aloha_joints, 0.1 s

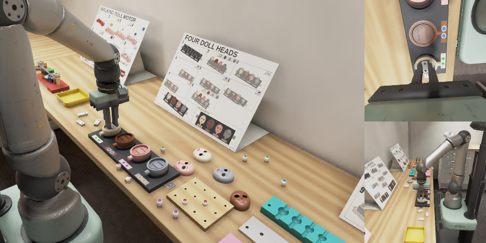R joints -25 -8 2 134 1 54 -63, 303 138 52, 0 0 -100, -100 1 0, 14. Torso joints 325. Base. Camera -98 -594 558, 60 61 -52, 73 -68 5
[-0.443, -0.140, 0.034, 2.342, 0.009, 0.942, -1.092, 0.13, 0.325, 0.000, 0.000, 0.000]

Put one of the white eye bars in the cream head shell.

[-0.443, -0.141, 0.034, 2.342, 0.009, 0.942, -1.091, 0.15, 0.325, 0.000, 0.000, 0.000]
